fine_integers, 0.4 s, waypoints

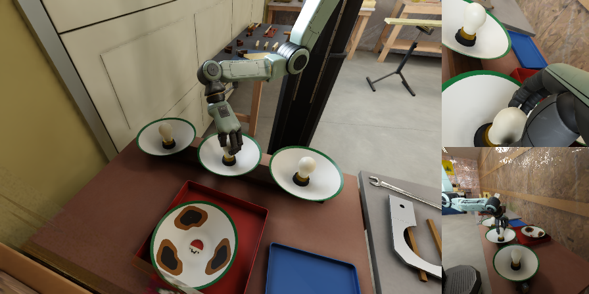R 484 -265 949, 0 0 -100, 72 69 0, 53, tips 20 20 149, 31 92 150, 8 91 150, -13 48 79. Base. Camera 1023 -114 1460, -69 -23 -69, -32 95 -1
48426,-26450,94861,12334,28843,-15,5321,1955,1956,14897,3075,9232,15007,839,9142,15025,-1335,4805,7933,0,0,0

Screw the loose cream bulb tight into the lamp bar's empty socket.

48293,-26393,94840,12428,28876,-17,3567,1991,2907,14758,3020,8647,14966,834,8494,14892,-1336,4854,7788,2,-1,0
